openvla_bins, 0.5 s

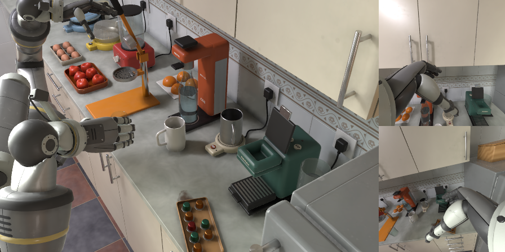R -171 1 825, -14 0 99, 98 -12 14, 81, tips 13 -10 103, 18 89 104, 3 90 105, -11 90 102, -24 88 86. L -248 -293 1187, 76 64 15, -59 76 -26, 81, tips 13 10 103, 18 -89 104, 3 -89 105, -11 -90 102, -24 -88 86. Camera 1101, -1 -78 -62

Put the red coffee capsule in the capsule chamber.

128 128 128 128 128 128 255 128 128 128 128 128 128 128 128 128 128 128 128 128 128 128 128 128 128 128 128 128 200 128 128 128 125 128 128 129 169 102 130 173 107 132 164 126
